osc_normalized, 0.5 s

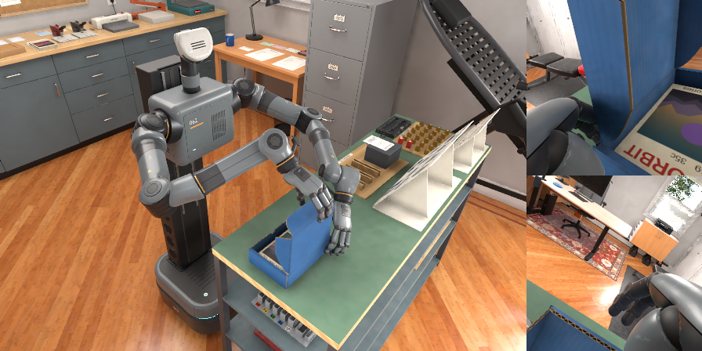R 660 -74 1093, 16 10 -98, 99 -3 15, 69, tips 17 4 123, 27 89 125, 6 90 125, -16 90 121. L 663 12 894, -23 -42 -88, -82 57 -5, 85, tips 17 4 124, 28 -97 125, 6 -98 125, -17 -97 121. Base. Camera 1074 -771 1786, -53 61 -59, 75 67 1

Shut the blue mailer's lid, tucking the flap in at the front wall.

[-0.156, -0.001, -0.002, 0.005, 0.093, 0.000, -0.45, 0.000, 0.000, 0.000, 0.000, 0.000, 0.000, 0.000, 0.000, 0.000, 0.000, 0.000, 0.000, -0.017, -0.005, -0.001, 0.000, 0.000, 0.000, -0.77, 0.000, 0.000, 0.000, 0.000, 0.000, 0.000, 0.000, 0.000, 0.000, 0.000, 0.000, 0.000, 0.000, 0.000, 0.000]
